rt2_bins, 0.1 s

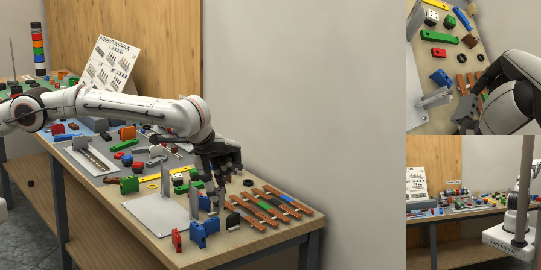R 436 -696 867, 6 -21 -98, 96 29 0, 29, tips 21 31 176, 22 102 178, 9 62 95, -14 58 85, -30 58 77. Base. Camera -709 -1437 1532, 77 53 -34, 57 -82 0

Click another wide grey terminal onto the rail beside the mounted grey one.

0 128 131 146 129 128 126 228 128 128 128 128 128 128 128 128 127 128 128 127 128 128 128 128 128 128
